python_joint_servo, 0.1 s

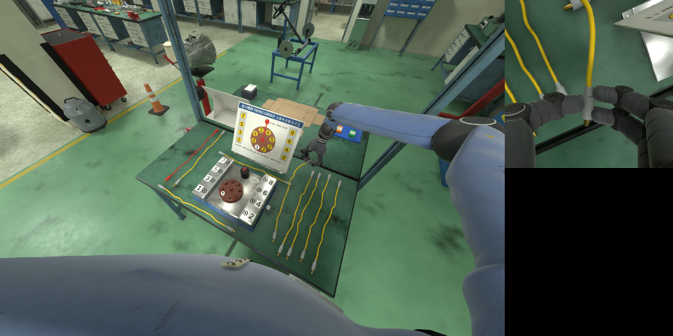R joints 81 19 -108 67 -66 7 87, 873 -76 894, -9 11 -99, 60 80 3, 8, tips 0 -17 159, 15 14 161, -15 14 160. Torso joints 911. Base. Head 20 53. Camera 130 22 1718, 56 21 -80, 35 -94 0
arm.servo_j([1.407, 0.325, -1.878, 1.165, -1.152, 0.128, 1.512])
arm.gripper.move(0.008)
arm.move_thumb(0.000, -0.017, 0.159)
arm.move_index(0.015, 0.014, 0.161)
arm.move_middle(-0.015, 0.014, 0.160)
torso.move(0.911)
base.move(0.000, 0.000, 0.000)
head.move(0.355, 0.925)

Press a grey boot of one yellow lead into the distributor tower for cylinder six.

arm.servo_j([1.370, 0.426, -1.776, 1.265, -1.134, 0.127, 1.692])
arm.gripper.move(0.000)
arm.move_thumb(0.000, 0.001, 0.147)
arm.move_index(0.015, -0.002, 0.151)
arm.move_middle(-0.015, -0.002, 0.152)
